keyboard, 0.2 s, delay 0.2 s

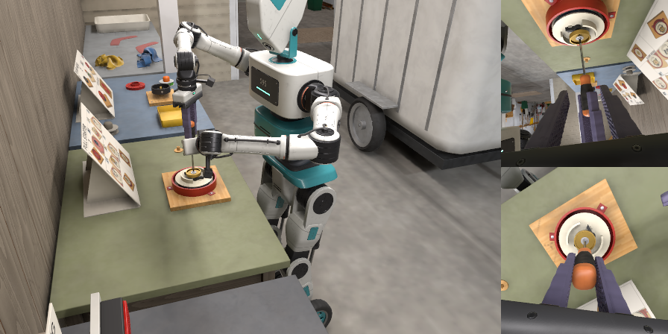R -213 653 1385, 0 100 -1, -35 0 -94, 29. L -174 640 1256, -26 47 84, -95 0 -30, 48. Base. Camera 1745, 0 50 87, 100 0 0

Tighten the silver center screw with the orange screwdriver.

R> r3 q17 x29
